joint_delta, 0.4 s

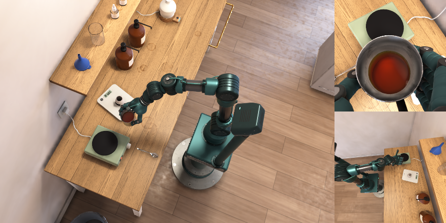R joints -14 4 106 -23 36 63, 518 240 256, 41 43 -80, 84 -53 14, 66, tips 0 -44 144, 35 31 146, 12 39 147, -12 41 147, -35 36 147. Camera 194 789 1797, 8 -39 -92, -93 -37 7

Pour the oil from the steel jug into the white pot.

R522500534641448496485t500533492i500493499m500481497r500479497l500486498
